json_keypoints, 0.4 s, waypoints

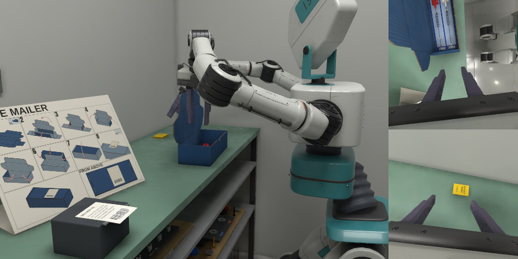R 697 -260 989, 55 2 -84, 4 -100 0, 96. L 430 141 1038, 8 -17 -98, -99 -8 -7, 44. Base. Camera 20 1237 1249, 35 -91 -20, -93 -36 -1
{"right": {"points": [631.5, -262.4, 1089.6, 694.9, -201.4, 989.4, 699.6, -317.8, 989.2]}, "left": {"points": [420.2, 161.3, 1155.8, 398.6, 138.8, 1035.6, 461.8, 143.8, 1040.1]}, "base": [0.0, 0.0, 0.000]}

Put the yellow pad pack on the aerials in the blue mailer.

{"right": {"points": [701.8, -260.2, 1045.9, 766.1, -199.0, 946.4, 771.5, -315.3, 946.4]}, "left": {"points": [420.3, 160.9, 1155.8, 398.6, 138.5, 1035.7, 461.8, 143.5, 1040.1]}, "base": [-0.1, 0.0, 0.000]}
